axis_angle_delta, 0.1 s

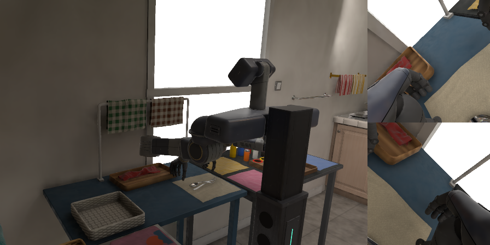R 567 -255 52, 2 0 -100, 98 18 2, 48, tips 15 16 124, 21 78 126, 4 78 125, -13 78 121, -27 80 109. L 565 -43 47, 1 -1 -100, -99 17 -1, 48, tips 15 -16 124, 21 -78 125, 4 -78 125, -13 -78 122, -28 -81 110. Base. Camera -689 894 706, 78 -59 -22, -59 -80 4

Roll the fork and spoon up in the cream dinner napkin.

right position: 0.0 0.0 -0.3; gripper: 4.8; thumb: 0.0 0.0 0.0; index: 0.0 -0.1 0.0; middle: 0.0 0.0 0.0; ring: 0.0 0.0 0.0; little: 0.0 -0.1 0.0
left position: 0.0 0.0 -0.3; gripper: 4.8; thumb: 0.0 0.1 0.0; index: 0.0 0.0 0.0; middle: 0.0 0.0 0.0; ring: 0.0 0.0 0.0; little: 0.0 0.0 0.0
